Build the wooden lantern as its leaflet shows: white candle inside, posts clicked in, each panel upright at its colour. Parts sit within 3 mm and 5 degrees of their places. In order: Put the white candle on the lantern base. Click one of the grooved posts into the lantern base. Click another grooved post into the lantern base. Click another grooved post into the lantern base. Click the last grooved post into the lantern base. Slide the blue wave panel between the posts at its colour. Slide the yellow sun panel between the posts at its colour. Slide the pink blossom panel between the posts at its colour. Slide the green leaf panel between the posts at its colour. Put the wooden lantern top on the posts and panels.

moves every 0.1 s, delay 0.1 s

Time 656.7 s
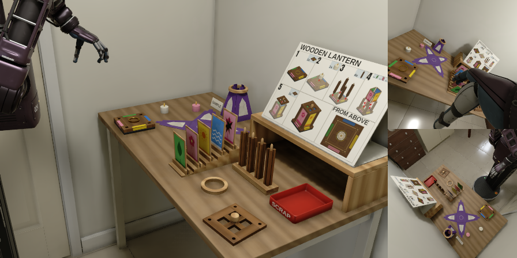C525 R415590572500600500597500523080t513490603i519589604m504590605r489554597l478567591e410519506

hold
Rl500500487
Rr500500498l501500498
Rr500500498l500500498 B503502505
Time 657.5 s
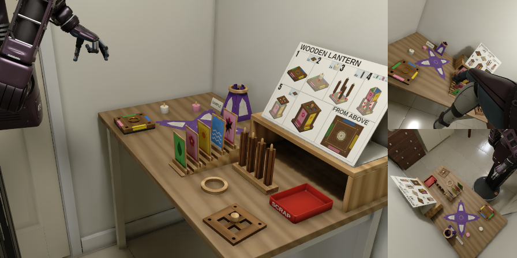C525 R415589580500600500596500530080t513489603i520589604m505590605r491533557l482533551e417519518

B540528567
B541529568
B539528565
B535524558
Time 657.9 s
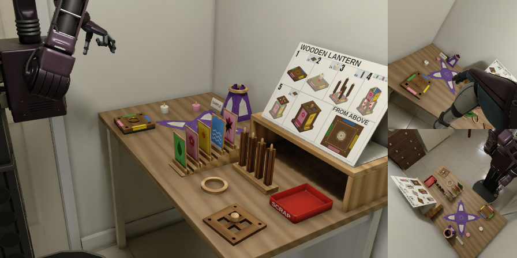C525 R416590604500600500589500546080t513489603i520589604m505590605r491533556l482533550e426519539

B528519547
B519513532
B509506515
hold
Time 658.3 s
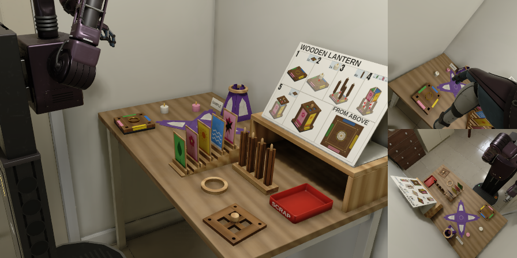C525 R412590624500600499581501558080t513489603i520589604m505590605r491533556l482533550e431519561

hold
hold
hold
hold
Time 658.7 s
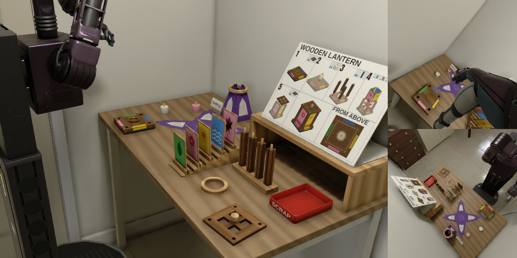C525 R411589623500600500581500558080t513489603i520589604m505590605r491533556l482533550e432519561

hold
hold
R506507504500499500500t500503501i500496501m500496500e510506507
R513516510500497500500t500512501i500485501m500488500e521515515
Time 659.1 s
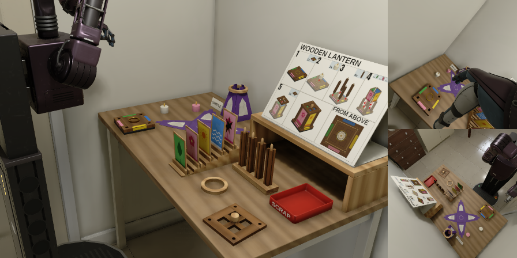C525 R411590624500600500581500558080t513489603i520589604m505590605r491533556l482533550e432519561

R521526517500496500500m500488500e531524521
R526532521500495500500t500512500m500488500e536532523
R529536523500495500500t500512501i500497500m500494500r500501499l501500499e541540524
R530537524500495500500t500503500e542547522
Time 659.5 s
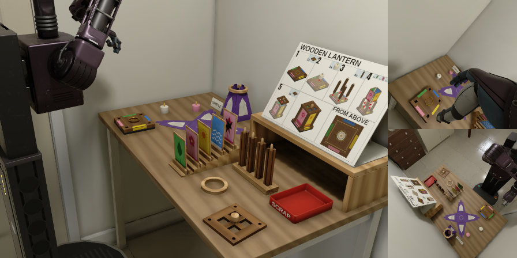C525 R419599631500600499578500563061t513502605i520574605m505577605r491533556l482533550e443528570

R531538524501494500500e539549518
R531538524501494500500e535551513
R530537524501494500500l500500501e533555510
R530537524501494499500e528556507
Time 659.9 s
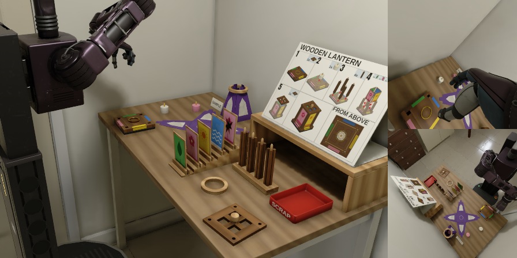C525 R431615641499600499572501569056t513505605i520573606m505574605r491534555l482533550e459548578

R531538524501494499500e523556504
R531537524501494499500e518555501
R531536524501494500500e513557501
R531537524500494500500e507554501
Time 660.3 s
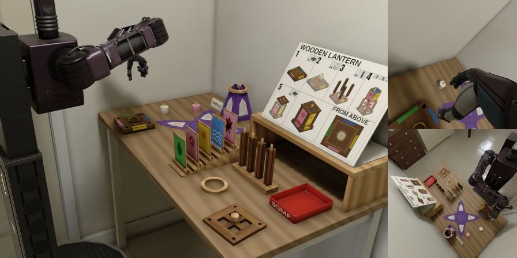C525 R445632653500600500565500576056t513505605i520573606m505574605r491534555l482533550e470577581

R531537524501494499500
R530537525501494499500e495545502
R529535524501494499500e491544503
R529534522501495500500e486540506
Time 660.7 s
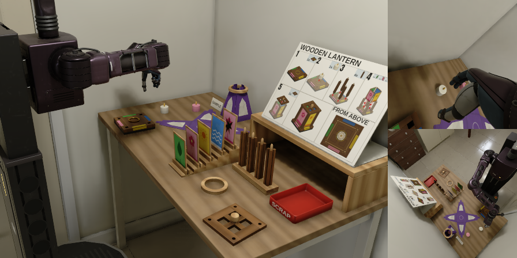C525 R458648664500600499559501581056t513505605i520573606m505574605r491534555l482533550e468596582

R525529519501496500500e483529509
R520523516501497499500
R514516512501497499500
R510510509
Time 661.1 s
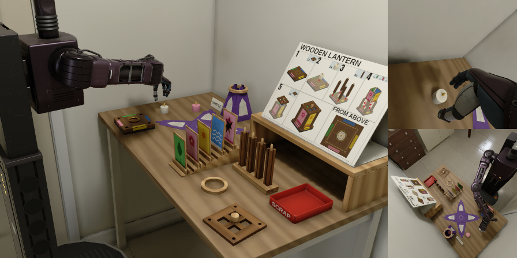C525 R467660671500600499555501584056t513505605i520573606m505574605r491534555l482533550e462604585

R506504505
hold
hold
hold
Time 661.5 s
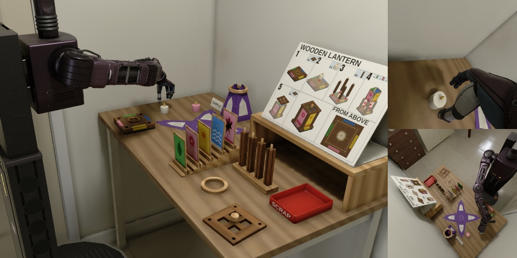C525 R469663673500600500553500585056t513505605i520573606m505574605r491534555l482533550e459605587

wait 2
R498498500
hold
R498499499500499500500
R499499499
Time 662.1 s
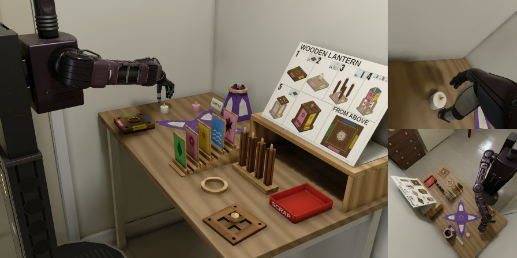C525 R469662673500600500553500585056t513505605i520573606m505574605r491534555l482533550e459605587

hold
hold
R500507501t500505500i500496500m500495500
R500515502
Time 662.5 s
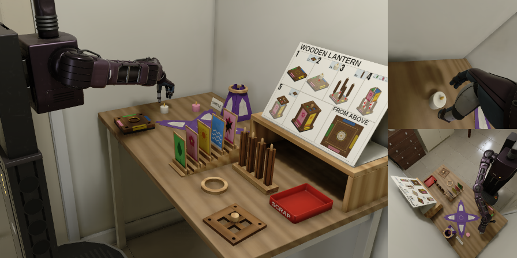C525 R469662673500600500553500585056t513505605i520573606m505574605r491534555l482533550e459605586

R499522502501501499500t500505500m500495500
R500525501t500504500i500496500m500495500
R499522501500500500500t500504500i500496500m500495500
R499516500t500504500i500495500m500495500
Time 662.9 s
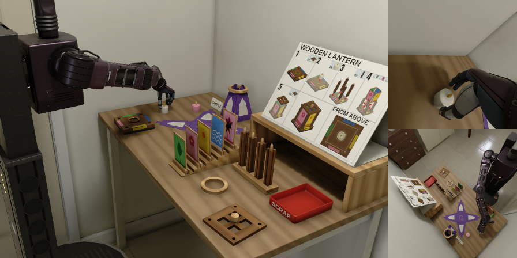C525 R470672674500600501553499585044t513510605i520568606m505567605r491534555l482533550e454610588

R499508500t500504500i500495500m500495500
Rt500504500i500494500m500495500
R499500500t500504500i500494500m500495500
Rt500504500i500494500m500495500
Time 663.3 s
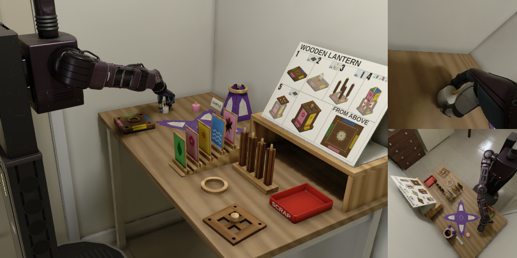C525 R470675674500600500553500585034t513515605i520562606m505561605r491534555l482533550e450611590

Rt500501500i500498500m500499500
Rt500510498i500495498m500496498l500500499
Rt501519496i499492498m500493497r500500497l500500498
Rt502524494i499489497m500490496l501500498
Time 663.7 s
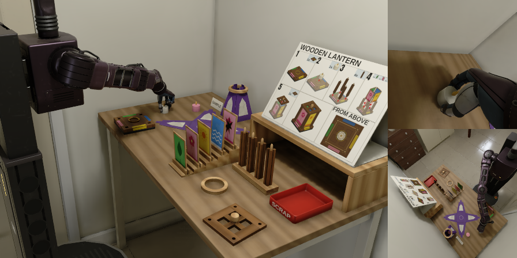C525 R469675674500600500553500585032t513515605i520560605m505560605r491534555l482533550e450612590

Rl501500498
Rt502523494i498487497m500489497r500500498l501501498
Ri498487497r500500498
R499494499r500500498l500500498
R497485497
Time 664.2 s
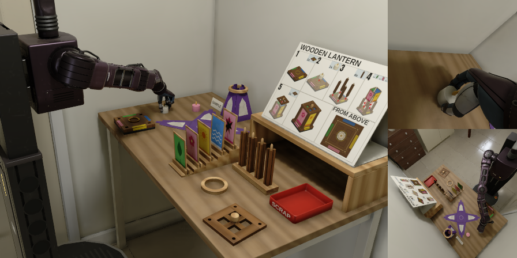C525 R469674674500600500553500585030t513516604i520560605m505559605r492534551l483533547e451611589

R492480491500502500500m499489496r500500498l500500498
R483480480500503500500
R475483471500503500500
R470486464500504500500t503523493r500501498l500501498
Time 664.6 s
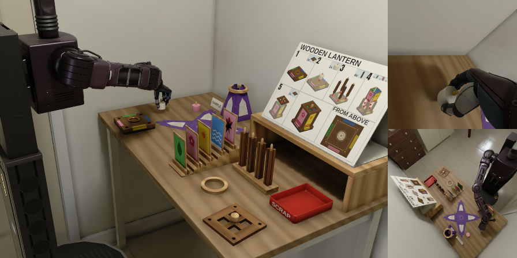C525 R465668669500600500555499583030t513516605i520560605m505559605r492534549l482533545e460609585

R467490461500504500500
R465493460500504501500e518496483
R465495461499504501500e514485490
R467497463499504501500e508475500
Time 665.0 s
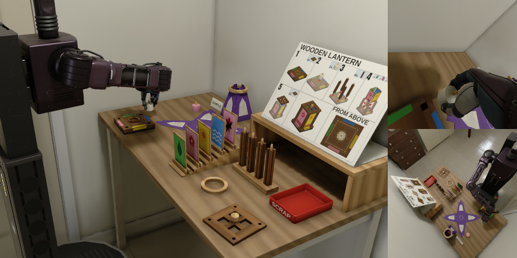C525 R452664652500600502560498580030t513516604i520560605m505559605r492535548l482534543e471607575

R470500466499504500500r500501499l500501500e504472504
R474502471499503500500e500482505
R480504477499503501500e499494503
R486506485499502501500e498502502
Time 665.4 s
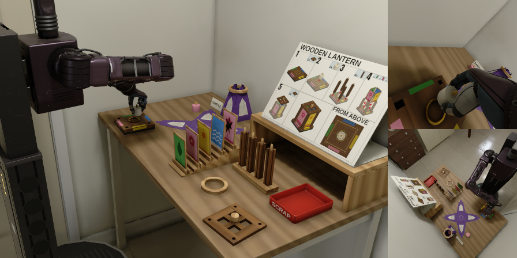C525 R441664638500600502565499576030t514516604i520560605m505559605r492536547l482535543e474597576

R492507492499501500500e498506501
R496504497
hold
Rt501523494
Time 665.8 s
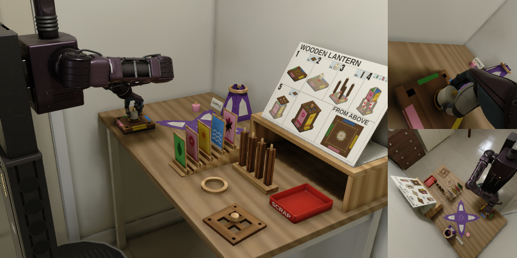C525 R439666635500600501565499576030t514516604i520560605m505559605r492536547l482535543e473599576

R499500500
hold
hold
hold
hold
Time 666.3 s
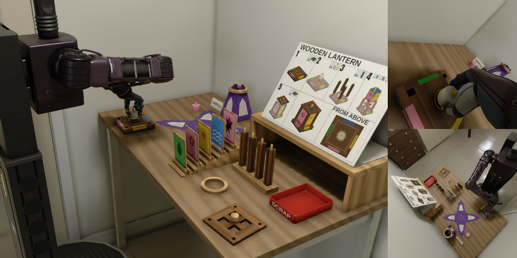C525 R439666635500600501565499576030t513516604i520560605m505559605r492536547l482535543e473599576

hold
R499500500
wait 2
R499500500
R499501500499500497500e496494506
R499501500498500494500e491487513
R499502501499500494500
R499503501
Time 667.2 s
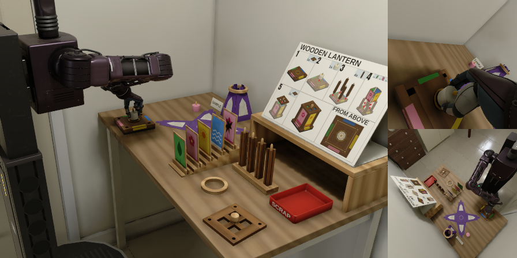C525 R439666635505600499565497576030t513516604i520560605m505559605r492536547l482535543e471596579

R500504500
R500505499
R499505499
R499505500e500508498
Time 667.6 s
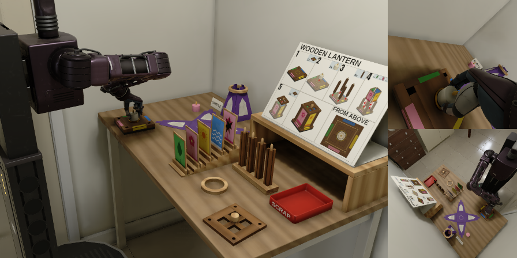C525 R439668635507600500565496576030t513516604i520560605m505559605r492536547l482535543e470597579

hold
hold
R499500500
hold
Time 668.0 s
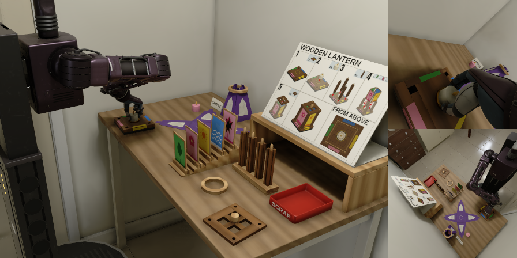C525 R439669635507600500565496576030t513516604i520560605m504559605r492536547l482535543e470599579

hold
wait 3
Rt501512498i499493499m500494498
Rt500501500i500499500m500499500
Rt500498500i500502500m500502500
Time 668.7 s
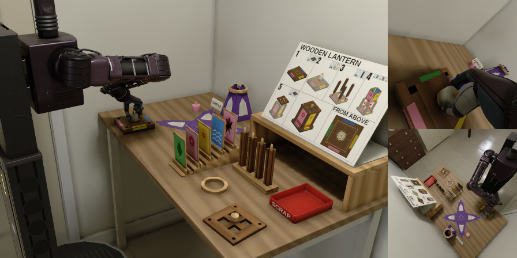C525 R439669635507600500565496576031t512516604i520560606m504559605r492536547l482535543e470599579

Rt500496500i500504500m500504500
Rt500493500i500509500m500509500r500500501l500500501
Rm500508500r500497503l500500503
Rt500497500i500505500m501505500r500498505l500499503
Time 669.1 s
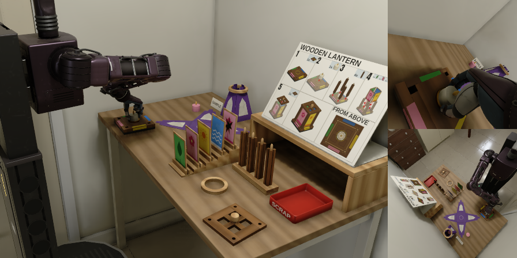C525 R439669635507600500565496576043t512511604i520566606m505566606r492536547l481535543e470599579

Rr500499503l501498505
R499495499t500501500r500500502l501498503
R499487499i500499500r500501503e501486502
R500477500l500500501e502474503
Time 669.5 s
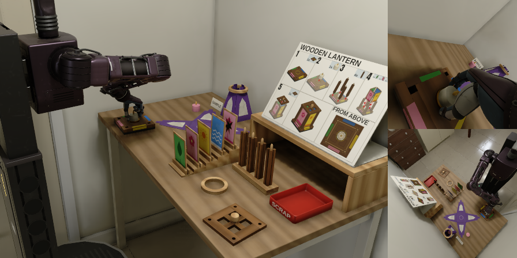C525 R439668635507600500565496576047t512509604i520569606m505569606r492534551l482533548e470599579

R499470501r500501503l500500502e501470503
R499468500r500500502e501469502
R499470500499500500500
R499476500e499478500
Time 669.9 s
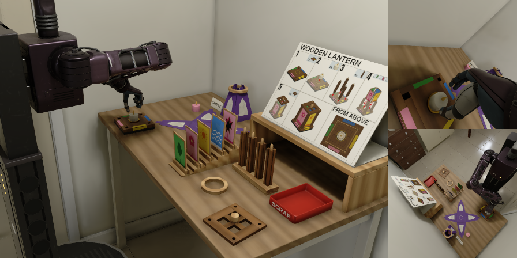C525 R439657636507600500565496576046t512509604i520568606m505569606r492535555l482533550e471587580

R500481500e500482499
R499488500
hold
hold
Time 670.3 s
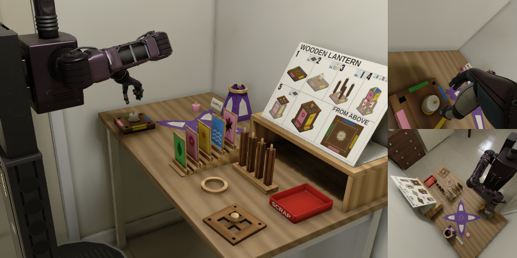C525 R439649635507600499565496576046t512509604i520568606m505569606r492534555l482533550e471579580

hold
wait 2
R499495500e500495500
R499488500e500487500
R499480500e500480500
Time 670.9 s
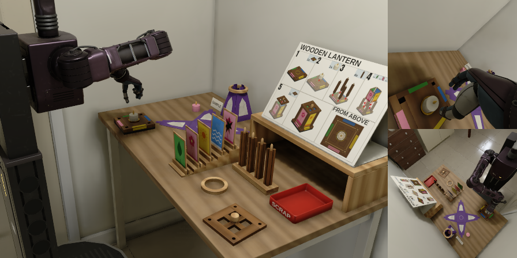C525 R439648636507600499565496576046t512509604i520568606m505569606r492534555l482533550e471579580

R499474499e501476499
R499471499e501473499
R500473500e501474499
R500475500e500475500
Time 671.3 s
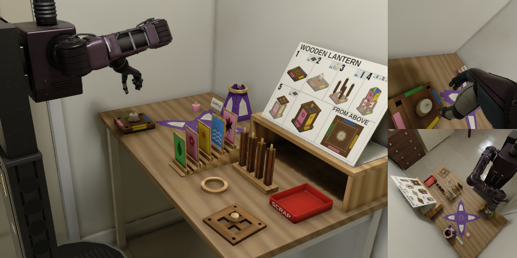C525 R439635635507600499565496576046t512509604i520568606m505569606r492534555l482533550e471566579

R499478500e500477500
R499480500e500479500
R499486500e500484501
R499493500
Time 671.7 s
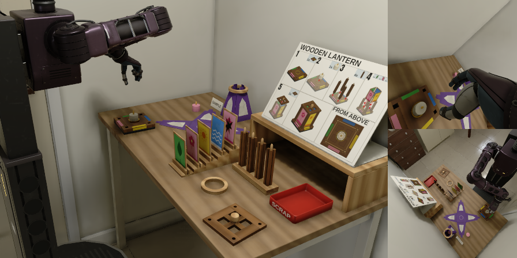C525 R439628635507600499565496576046t512509604i520568606m505569606r492534555l482533550e471559579

hold
hold
hold
hold
R506495493500501500500t500501500m500499500
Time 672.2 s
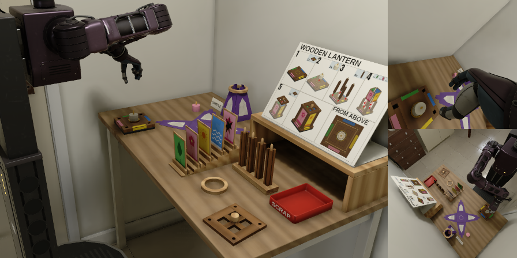C525 R439627635507600499565497576046t512509604i520568606m505569606r492534555l482533550e471557580

R515492485t501507499i500497499m500497499l500500499e510484486
R525493475500502501500t500503500i500498500m500498500l501500500e512469479
R533495468500503501500t501509499i500496499m500495499l500500499e515468472
R538497464500504501500t500499500i500499500m500499500l500500501e521480463
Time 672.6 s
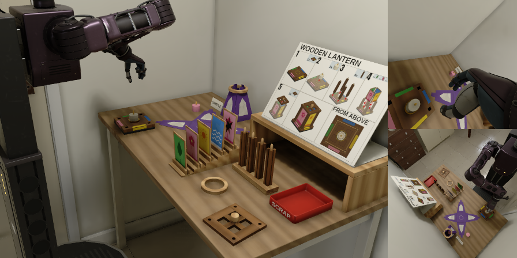C525 R445625630506600499566497575040t513513604i520566605m505566605r492534555l482533550e475551575

R540499462500504501500i500501500e523491457
R540501462500504501500i500501500m500502500
R539501463500504500500
R538501463500504500500
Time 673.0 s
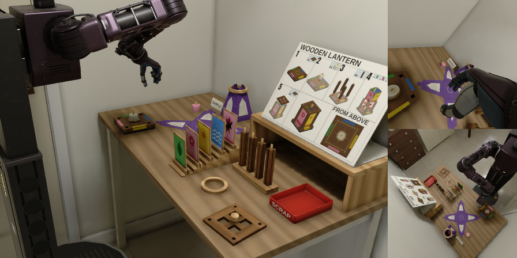C525 R465624613504600499571497570040t513513604i520566605m505566605r492534555l482533551e487545552

R539501463500504500500e514504446
R540502463500504500500e511506443
R540502463500504501500e507514441
R539502463500504501500e503522438
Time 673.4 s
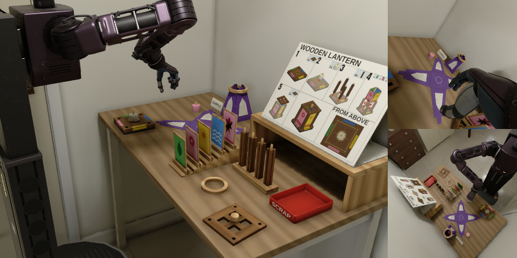C525 R480625600504600499574497567041t513513604i520566605m505566605r492534555l482533551e492546535

R540502463500504500500e499523437
R540502462500504500500e493522443
R540502463500504500500e490513452
R539502463500504500500e487509457
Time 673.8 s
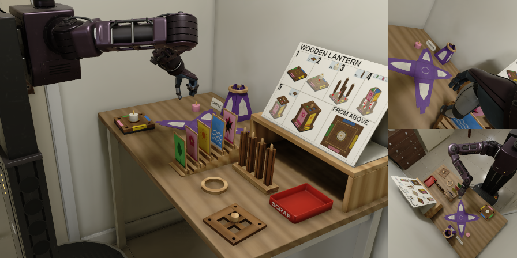C525 R498626585503600499578498563041t513513604i520566605m505566605r492534555l482533551e492555510

R539501463500504500500e486509461
R540502463500504500500e486511466
R540502463500504500500e488503475
R539503463500504500500
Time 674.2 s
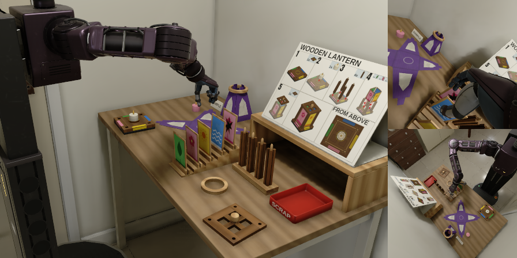C525 R518627568502600500582499558041t513513604i520566605m505566605r492534555l482533551e487559491

R540503463500504500500
R539504464500504500500e493507487
R536504467500504500500e495508491
R531505470500504500500e498505497
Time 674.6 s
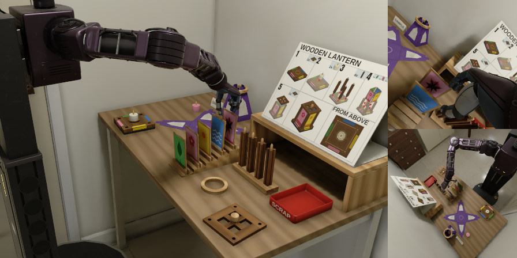C525 R535629553500600500585500553041t513513604i520566605m505566605r492534555l482533551e484561486

R525506477500503500500
R518507484500502500500
R511507490
hold
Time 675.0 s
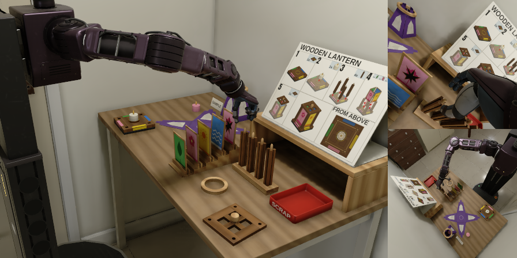C525 R545632545500600500587500550041t513513604i520566605m505566605r492534555l482533551e484562486

R500501499
hold
hold
hold
hold
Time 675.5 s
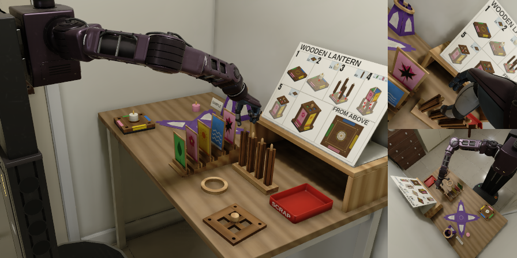C525 R546633544500600500587500550041t513513604i520566605m505566605r492534555l482533551e484562487

R499499502
hold
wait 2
R498507501500501500500t500505500i500495500m500496500
R498516501
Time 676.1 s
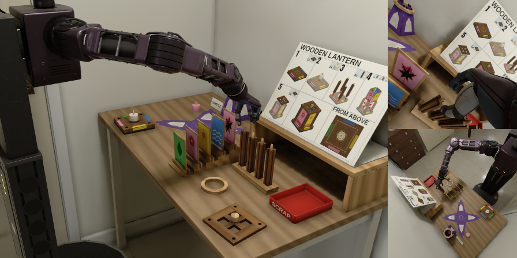C525 R546633544500600500587500550041t513513604i520566605m505566605r492534555l482533551e484562487

R498524501500501500500m500496500
R498527501t500504500i500496500m500496500
R498524501i500496500m500496500
R499517500t500503500i500496500m500496500
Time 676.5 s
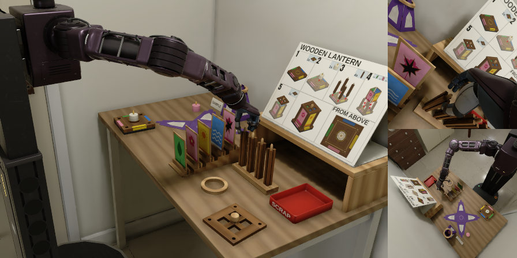C525 R546642544500600500587500549031t513517604i520560605m505562605r492534555l482533551e486565489

R499509500t500503500i500496500m500496500
Rt500503500i500496500m500496500
Rt500503500i500496500m500496500
Rt500503500i500496500m500496500
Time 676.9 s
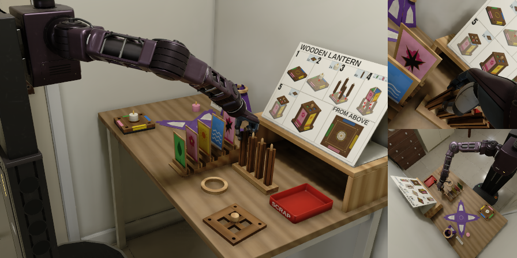C525 R546647544500600500587500548022t513521604i520555605m505557605r492534555l482533551e486568491

Rt500503500i500496500m500496500
Rt500501500i500496500m500496500
Rt499500500i499500500m500500501
Rt500507498i499498499m500498499l500500499
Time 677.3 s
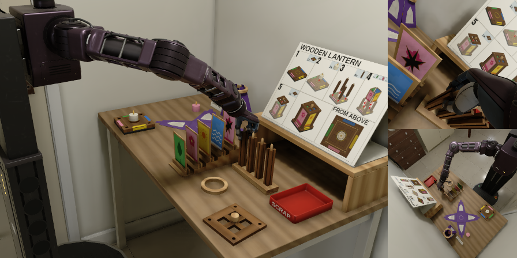C525 R546647544500600500587500548017t513522604i520552606m505552605r492534555l482533551e486568491

Rt501515496i499495498m500496498r500500498l500500498
Rt502519494i499492497m499492496l501500498
Rt502517495r500500498l501500498
Ri499492497l501499498
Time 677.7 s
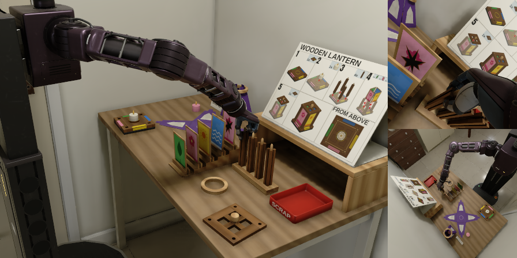C525 R546647544500600500587500548015t513524604i520552605m505552605r492534554l482533549e486568491

Rl501499498
Rl501499498
hold
hold
Rm500493497
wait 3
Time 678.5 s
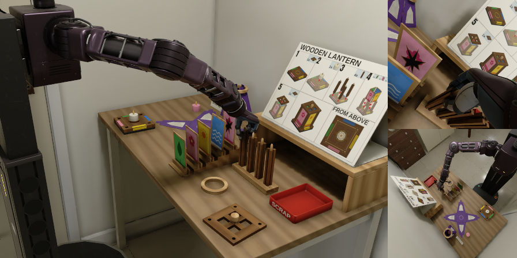C525 R546647544500600500587500548015t513524604i520552605m505552605r492534553l483532546e486568491

hold
R498488501
R498474501
R499460501
R499451500
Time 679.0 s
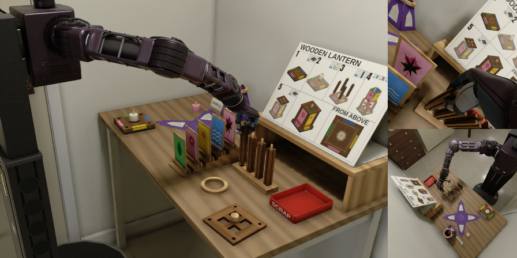C525 R546637544500600500588500548015t513524604i520552605m505552605r492534553l483532546e485564488

R498445501
R497443502e492484489
R493445507500501500500e494483493
R488448514
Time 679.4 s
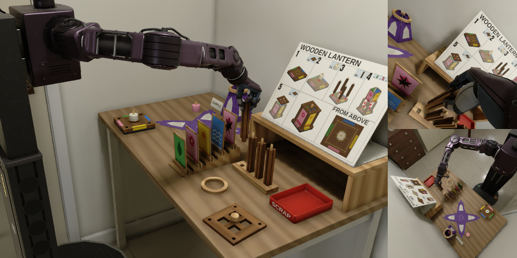C525 R545615545500600501588500548015t513524604i520552605m505552605r492534553l483532546e482557483

R479456523
R472467532
R466480539
R463491543500500500500
